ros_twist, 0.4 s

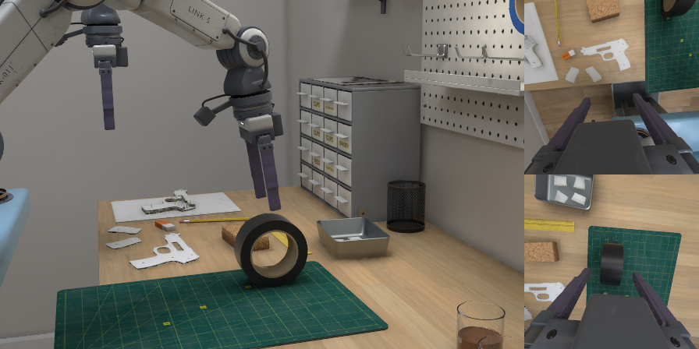R 761 24 153, 14 0 -99, 2 -100 0, 80. L 518 254 266, 0 0 -100, 0 -100 0, 80. Camera 505 -1028 409, 23 95 -20, 97 -23 -2

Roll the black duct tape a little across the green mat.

right_twist: {linear: {x: -0.012, y: 0.000, z: -0.049}, angular: {x: 0.00, y: 0.00, z: 0.00}}
right_gripper: {position: 0.077}
left_twist: {linear: {x: 0.000, y: 0.000, z: 0.000}, angular: {x: 0.00, y: 0.00, z: 0.00}}
left_gripper: {position: 0.080}
